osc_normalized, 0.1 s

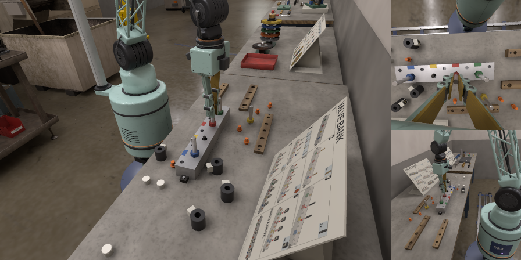R -160 -462 120, 0 0 -100, 99 -17 -1, 14. Base. Camera -866 -736 582, 72 36 -59, 40 -91 -7

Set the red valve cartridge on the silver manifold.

[0.000, 0.000, 0.000, 0.000, 0.000, 0.000, 0.73, 0.000, 0.000, 0.000]
